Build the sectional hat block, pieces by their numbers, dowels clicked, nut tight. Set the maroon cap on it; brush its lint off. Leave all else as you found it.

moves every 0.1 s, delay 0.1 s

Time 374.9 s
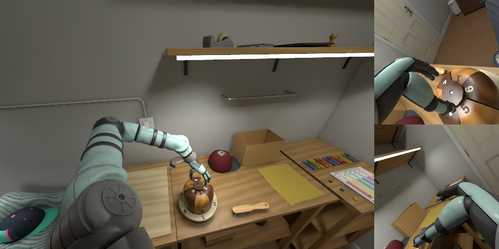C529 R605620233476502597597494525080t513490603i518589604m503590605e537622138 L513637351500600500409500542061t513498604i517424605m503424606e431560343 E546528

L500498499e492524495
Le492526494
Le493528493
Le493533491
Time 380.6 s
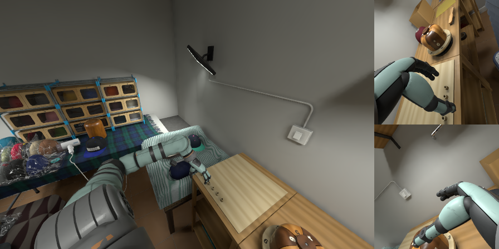C529 R605620233476502597597494525080t513490603i518589604m503590605e535623139 L513635351500600500409500542061t513498604i517424605m503424606e431599335 E546528

B498487551
B499490539
B499493525
B499497511
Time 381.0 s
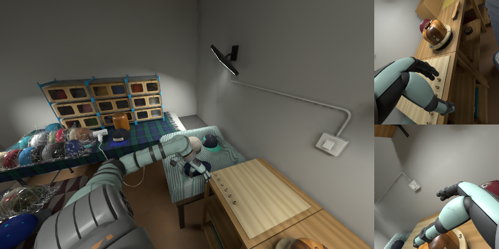C529 R605620233476502597597494525080t513490603i518589604m503590605e536623139 L513635351500600500409499542061t513498604i517424605m503424606e429599334 E546528

hold
hold
hold
hold
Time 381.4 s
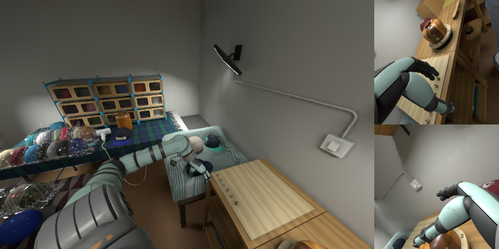C529 R605620233476502597597494525080t513490603i518589604m503590605e537623138 L513635351500600500409500542061t513498604i517424605m503424606e428599332 E546528

hold
hold
R498498503500497500500
R491496512499491500500e512502501
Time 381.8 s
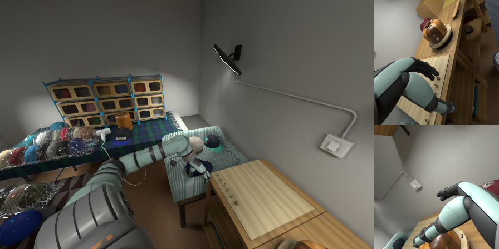C529 R605620233475502597597494525080t513490603i518589604m503590605e537623138 L513635351500600500409499542061t513498604i517424605m503424606e428599332 E546528

R483494523496482499500e524503504
R475495530491473499500e539503505
R470501531484468498500e551500507
R470509526475466497500e561496511
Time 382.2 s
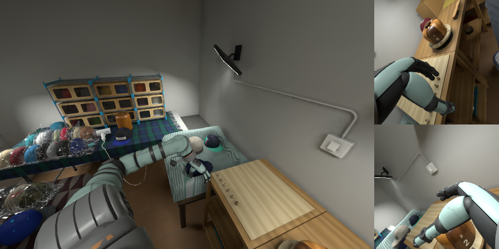C529 R595619243446512583584497555080t513490603i518589604m503590605e548624140 L513635351500600500409500542061t513498604i517424605m503424606e429598332 E546528

R480517516465470493500e569488514
R498523504456479488500e572480517
R523522493452491481500e570471519
R548513484453504474500e565464520
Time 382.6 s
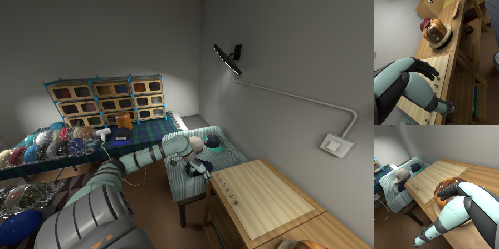C529 R589629247426555538559528575080t513490603i518589604m503590605e576619146 L513635351500600500409499542061t513498604i517424605m503424606e428599332 E546528

R565498479458516469500e555461519
R572483478467523466500e545462518
R569470480477525467500e534465515
R557464482485523470500e525471512
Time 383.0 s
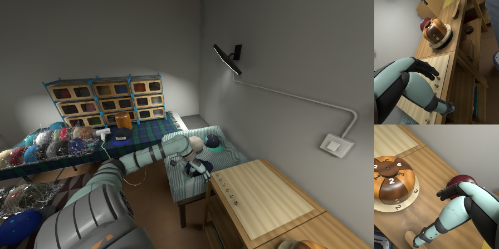C529 R619628238467594507589528537080t513490603i518589604m503590605e600603153 L512635351499600500409499542061t513498604i517424605m503424606e428598332 E546528

R542466486492519475500e517477509
R526476491496512484500e510486505
R512488495498505492500
R502496498
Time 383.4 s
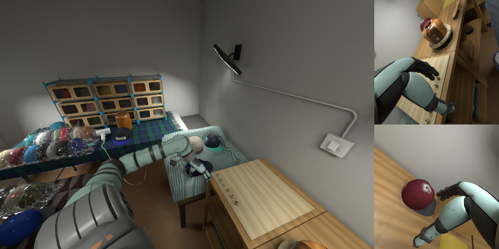C529 R637616232499600500599501512080t513490603i518589604m503590605e608593157 L512635351500600500409499542061t513498604i517424605m503424606e428598332 E546528

hold
hold
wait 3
R500500498
hold
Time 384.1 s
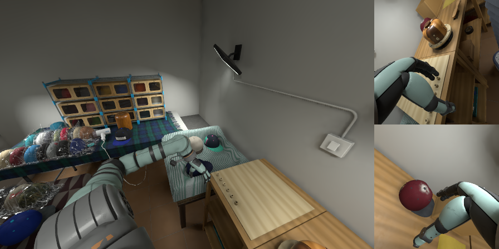C529 R637616232500600500599500512080t513490603i518589604m503590605e608592157 L512635351500600500409499542061t513498604i517424605m503424606e428598332 E546528

hold
hold
R499501500e503494498 L499502499e499496503
R499509500e507487495 L499509499e496494507
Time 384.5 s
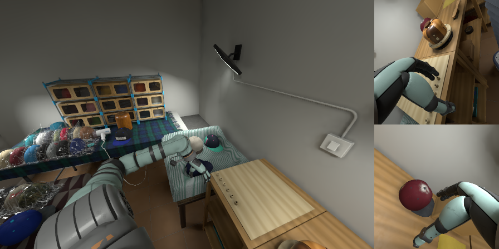C529 R637616232500600500599500512080t513490603i518589604m503590605e608592157 L512635351500600500409499542061t513498604i517424605m503424606e428598332 E546528

R500517499e509488494 L500516499e496498509
R500522499e508493495 L500522500e497504508
R500524499e507497497 L500524500e498507507
R500521499e506500498 L499521499500500500500e498508506
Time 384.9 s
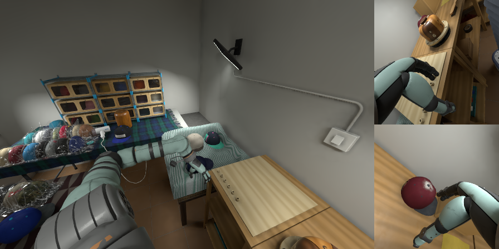C530 R636618231500600500599500512080t513490603i518589604m503590605e610581153 L511637350499600500409499542061t513498604i517424605m503424606e425590333 E546528

R499518499e506501499 L499518499e498509506
R499514499e505499500 L499514499e498507506
R499507498e504495500 L499507499e498501505
R499499498e502493500 Le500497503
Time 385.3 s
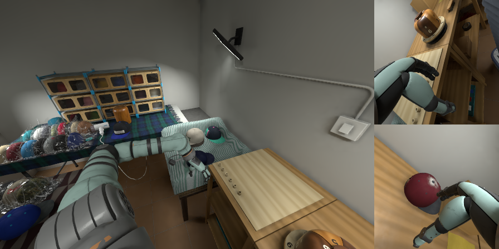C531 R633616228500600500599500512080t513490603i518589604m503590605e610570150 L508635347499600500409499542061t513498604i517424605m503424606e421583333 E546528

R499497499 L499497499
L499498499
hold
hold
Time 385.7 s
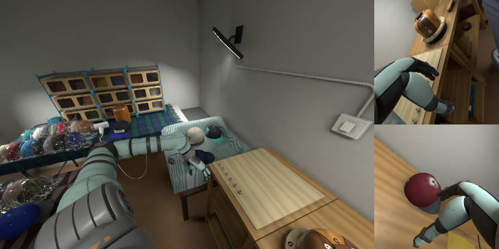C531 R633615228500600500599500512080t513490603i518589604m503590605e610568150 L508634347499600500409499542061t513498604i517424605m503424606e421582334 E546528

R511504501500501500500
R525508504500502500500
R540513506500502500500
R551517508500503500500
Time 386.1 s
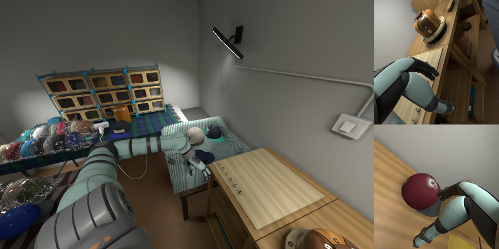C531 R641617229500600500600500510080t513490603i518589604m503590605e611570151 L508634347499600500409499542061t513498604i517424605m503424606e421582334 E546528

R556519509501504499500
R558519509501503499500
R557519509500503499500
R554518509500503499500
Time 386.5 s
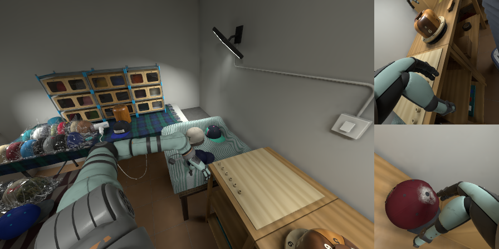C531 R666626233498600500600502505080t513490603i518589604m503590605e613580161 L508634347499600500409499542061t513498604i517424605m503424606e420582334 E546528

R542513507501502498500
R528509504501502498500
R514504501
hold
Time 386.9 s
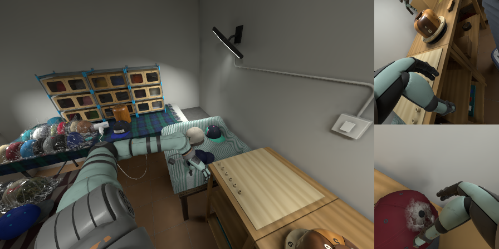C531 R682632236498600500600502501080t513490603i518589604m503590605e615585174 L508634346499600500409499542061t513498604i517424605m503424606e420582333 E546528

hold
hold
hold
hold
R500498500
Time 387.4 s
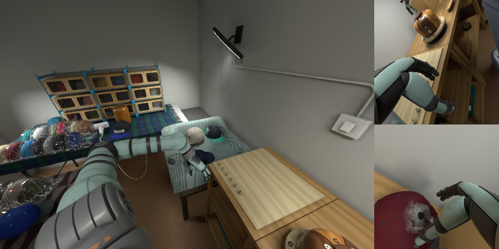C531 R683632236500600500600500501080t513490603i518589604m503590605e615585175 L508634346499600500409499542061t513498604i517424605m503424606e420582334 E546528

R501498500
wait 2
E499500
E486503
E463508
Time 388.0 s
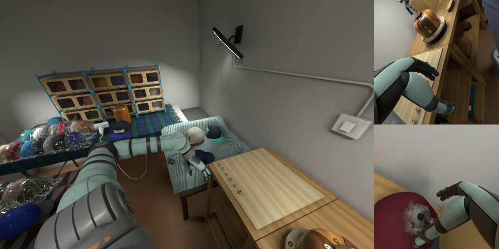C531 R683632236500600500600500501080t513490603i518589604m503590605e615585175 L508634346499600500409499542061t513498604i517424605m503424606e420582334 E546528

E433514
E403519
E377524
E358528
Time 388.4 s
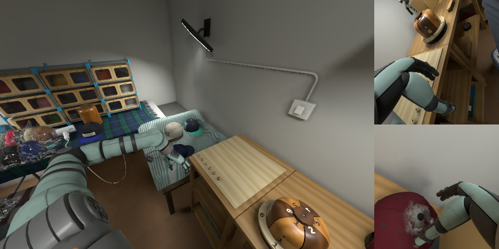C534 R676631281500600500597500526080t513490603i518589604m503590605e625584205 L479632345499600500402499519061t513498604i517424605m503424606e397580311 E532531

E346531
E344531
E350530
E364527
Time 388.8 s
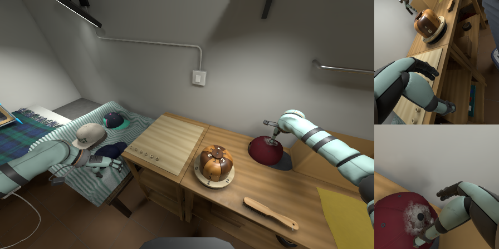C542 R607628377499600500561500579080t513490603i518589604m503590605e613581286 L412629308499600499411499455061t513498604i517424605m503424606e367577232 E495538

E386523
E415517
E448511
hold
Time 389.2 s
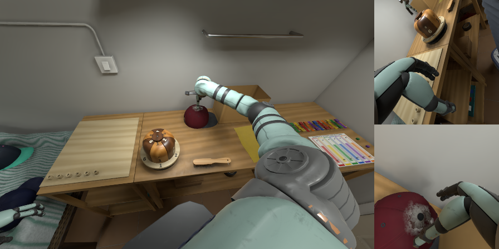C548 R516626411500600500512500599080t513490603i518589604m503590605e567579336 L383627252500600499446499416061t513498604i517424605m503424606e384575164 E464544

hold
hold
hold
hold
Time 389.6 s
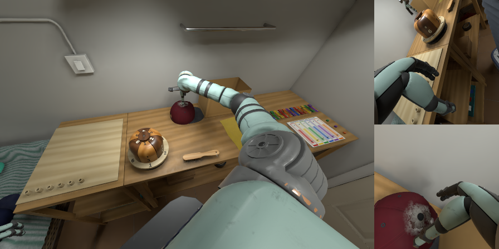C549 R499626412500600500503500600080t513490603i518589604m503590605e557578342 L381627242500600499454499411061t513498604i517424605m503424606e390575154 E459546

hold
R498508497
R496517496
R497519497501500499500
R499519498
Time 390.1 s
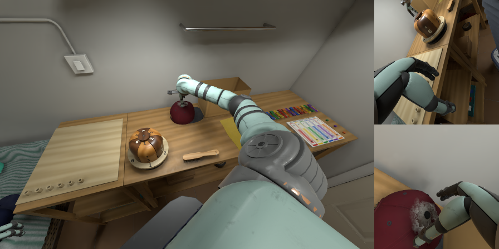C549 R498631411500600500503500600080t513490603i518589604m503590605e556580341 L381627242500600499454499411061t513498604i517424605m503424606e390575154 E459546

R501516499
R501511499500499500500
R500506495500495501500
R500506492499491500500
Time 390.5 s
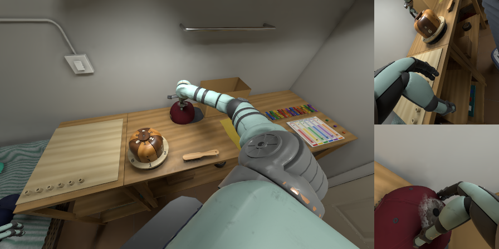C549 R498636411500600501502499600080t513489603i518590604m503591604e555583341 L381627242500600499454499411061t513498604i517424605m503424606e390575155 E459546

R499506491499489500500
R498505490498488500500i501497501m501496502
R499504490498488500500i501496502m502495502
R499504489498488501500i501494502m502494502
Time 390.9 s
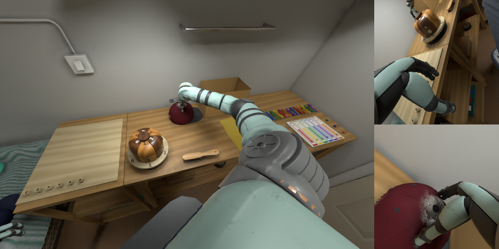C549 R497637408501600502486498599080t513489603i517593603m502593604e559583340 L381627242500600499454499411061t513498604i517424605m503424606e390575155 E459546

R499504488497487500500m502493502
R498504489497487500500i501494502
R499504489498488500500i501495502m502495502
R500504489498488500500
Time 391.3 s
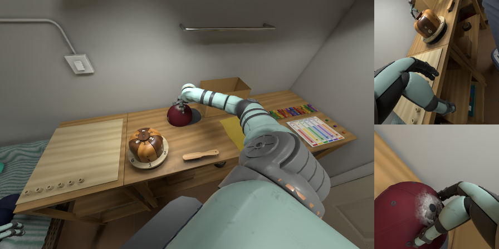C549 R496637404500600502468498595080t513489603i517589604m503589605e563583339 L381627242500600499454499411061t513498604i517424605m503424606e390575155 E459546

R500504489497487500500
R500503489497487499500
R502503489498488499500i501497501m501498501
R503503489498488500500
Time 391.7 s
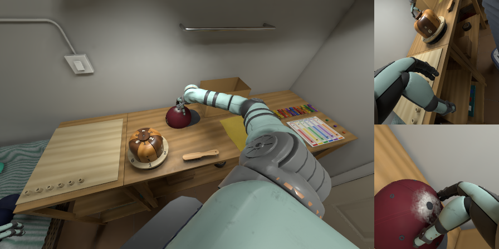C549 R496638400500600502452498587080t513489603i518588604m504588606e567581338 L381627242500600499454499411061t513498604i517424605m503424606e390575155 E459546

R504502489498488500500
R504502490498488499500m501499500
R505502490498487499500
R506502489499487499500i501498501m501500500e508492499
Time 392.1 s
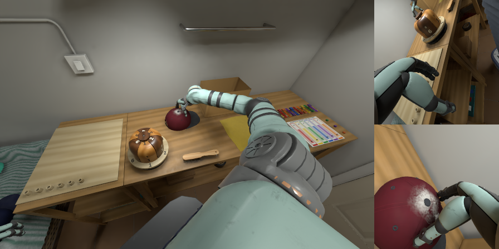C549 R497638396500600501437499577080t513489603i518588605m504588606e571580337 L381627242500600499454499411061t513498604i517424605m503424606e390575154 E459546

R506502489499488499500m500501500
R506501490499488499500
R506501490499488499500m499501499
R505501490499488499500i500497501
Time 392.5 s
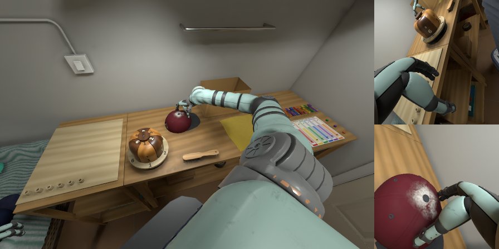C549 R499638392500600501424499565080t513489603i518589604m504588606e575577336 L381627242500600499454499411061t513498604i517424605m503424606e390575154 E459546

R505501490499488499500m499501499
R506501490499488500500
R506500490499488500500m500501500
R505500491499489499500i501495502
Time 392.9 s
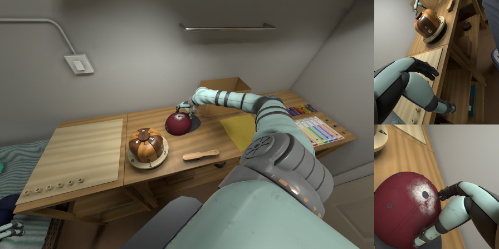C549 R501639389499600501414499550080t513489603i517591604m503589605e578575335 L381627242500600499454499411061t513498604i517424605m503424606e390575154 E459546

R503500494499493499500
R502500497i502495502
hold
hold
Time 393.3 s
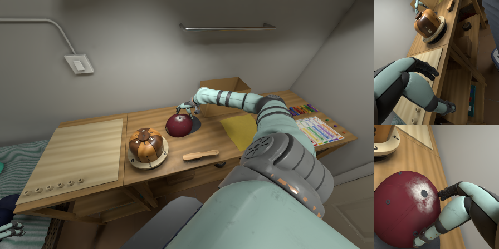C549 R502639387499600500410499543080t513489603i517589604m504590605e579575334 L381627242500600499454499411061t513498604i517424605m503424606e390575154 E459546

hold
R501487498
R501475499
R500470500500500500500i500501500
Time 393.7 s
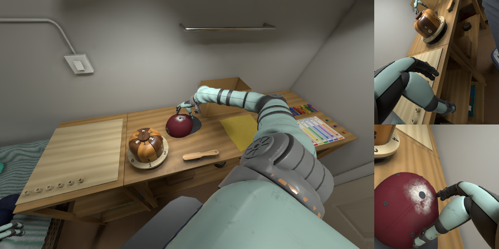C549 R502635387500600500410500543080t513489603i519586605m504590605e579574334 L381627242500600499454499411061t513498604i517424605m503424606e390575154 E459546

R500472499i499503499
R500482499
hold
R501498499
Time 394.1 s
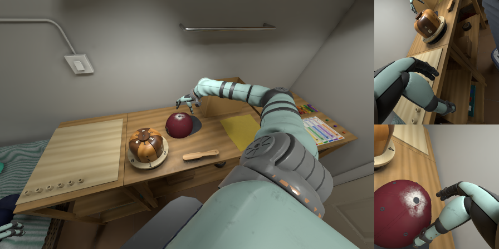C549 R502626387500600500410500543080t513489603i518588605m504590605e581568335 L381627242500600499454499411061t513498604i517424605m503424606e390575154 E459546

hold
R501498499501501500500t500503501i500497501m500497500
R505498499501508500500t500505501i500495501m500495500
R509499499500516501500m500495500
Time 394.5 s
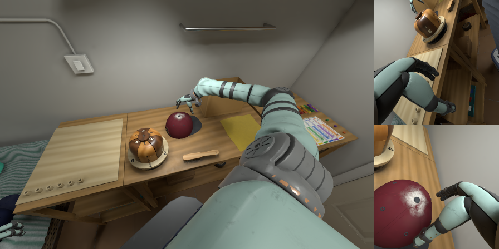C549 R502626387500600501411499546080t513490604i518587605m504589605e581567335 L381627242500600499454499411061t513498604i517424605m503424606e390575154 E459546

R513499500500522501500t500505501i500495500m500495500
R516499500500526500500t500505500i500496500m500495500
R516498500500527500500t500506501i500498500m500498500
R516499500500528500500t500520501i499489501m500494500
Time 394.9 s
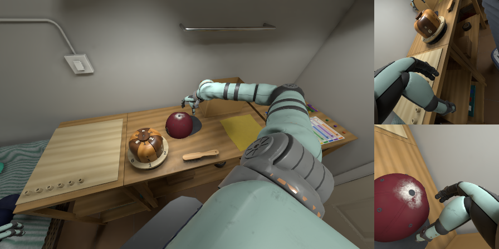C549 R508626387500600501432499573072t513497605i518581605m504582605e585563333 L381627242500600499454499411061t513498604i517424605m503424606e390575154 E459546

R516500500499528500500t500502500i500499500m500499500
R516500500499528500500t500512500i500491500m500494500
R516500500500528500500t500492499i500505499m500501500
R516501500500528500500
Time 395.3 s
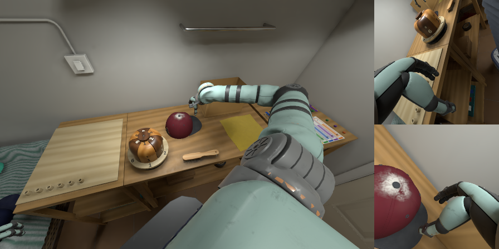C549 R515627387500600500469500595056t513507605i518574606m504578605e587563332 L381627242500600499454499411061t513498604i517424605m503424606e390575154 E459546

R516502499500528500500m500502500
R514506499500526500500i500502500
R509521500500517500500
R505537500500507500500t500499500
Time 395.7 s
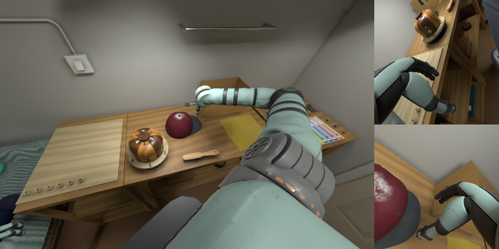C549 R522630388500600501508499600067t513500605i517580605m504580605e586565332 L381627242500600499454499411061t513498604i517424605m503424606e390575154 E459546

R502545499500502500500
R501546499
R500540499
R500533499
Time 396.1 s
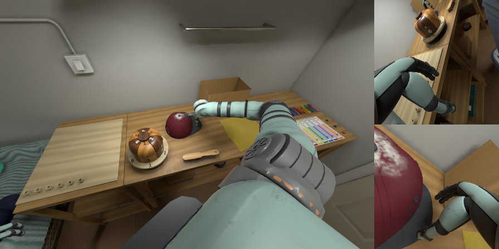C549 R522650388500600500512500599068t513499605i517580606m504580605e582578331 L381627242500600499454499411061t513498604i517424605m503424606e390575154 E459546

R500521499
R501511499
R501507499
R500507499
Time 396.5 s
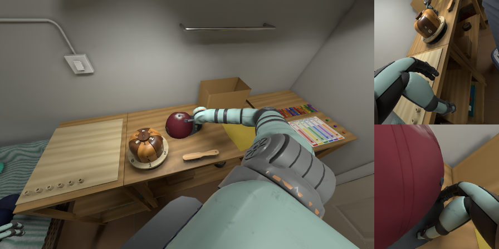C549 R522659388500600500512500599068t513499605i517580606m504580605e580585330 L381627242500600499454499411061t513498604i517424605m503424606e390575154 E459546

hold
hold
hold
Rm500499501
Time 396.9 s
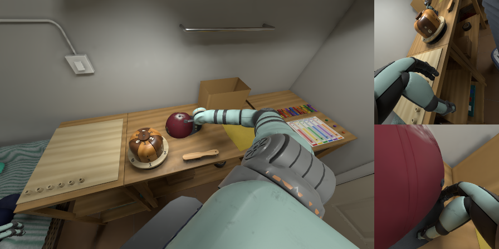C549 R522659389500600501512499599068t512499605i517580605m503580605e579586331 L381627243500600499454499411061t513498604i517424605m503424606e390575155 E459546

hold
R502504501499496500500
R502504503499493500500t500500499
R502504504499491500500i501500499m500500501
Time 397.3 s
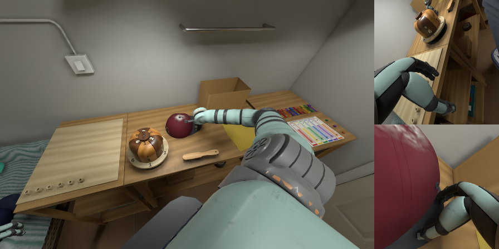C549 R522659389500600501508499600068t514498605i517579606m503579605e580586331 L381627243500600499454499411061t513498604i517424605m503424606e390575155 E459546

R502504505499490501500
R502504505499491501500t499501500m501503502
R502504505499491500500i500501500
R501503505499490500500m502507502
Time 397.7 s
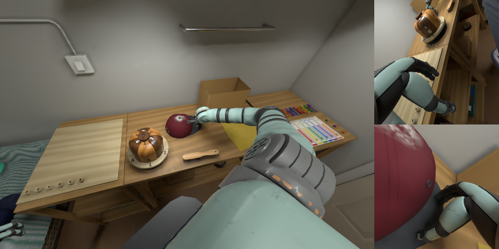C549 R523660391500600502495498600066t513498604i518579605m503575605e581584331 L381627243500600499454499411061t513498604i517424605m503424606e390575155 E459546

R500504505498490500500m501508502
R500504504498491500500m501509501
R500504504498491501500m501510501
R500504504498490501500m501510501
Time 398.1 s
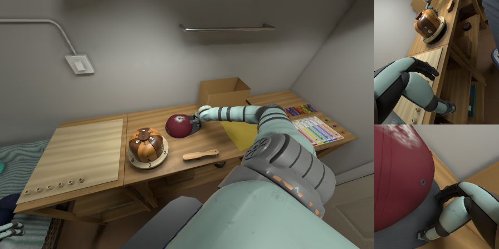C549 R523659393500600502481498598067t513499604i518580605m503576605e581582331 L381627243500600499454499411061t513498604i517424605m503424606e390575155 E459546

R500504504499490500500m501510501
R499503504499490500500
R498503503498491500500m501509500
R498504503498491500500m501507500
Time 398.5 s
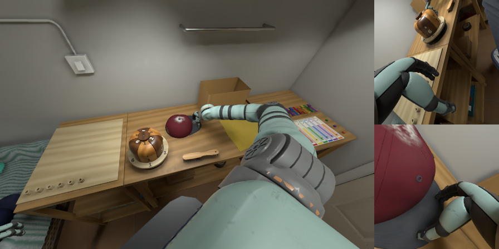C549 R522659395500600502466498594069t513499604i518580605m504581606e581580332 L381627243500600499454499411061t513498604i517424605m503424606e390575155 E459546

R498503503498491500500m501505500
hold
R500502500498498500500m500501500
Ri500499501
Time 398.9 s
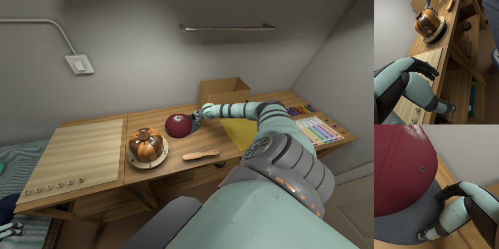C549 R522660395499600502458498591071t512499604i518580605m504585605e580579333 L381627242500600499454499411061t513498604i517424605m503424606e390575155 E459546

Rm500499501
R501501499t500500501m500498501
R501497499m500497501
R501491499500500500500m500496500
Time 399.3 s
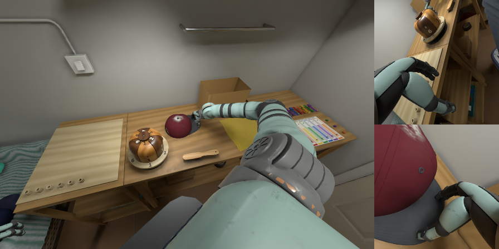C549 R522660395499600501457499590071t513499604i518580606m504585605e580578333 L381627242500600499454499411061t513498604i517424605m503424606e390575155 E459546

R500486499t500505500i500499500m500499500e503489502
R500486499t501514501i500493501m500498500e502489502
R500490499t501524499i499487501m500495500e501494501
Rt500499500i500501500m500499500e500498500
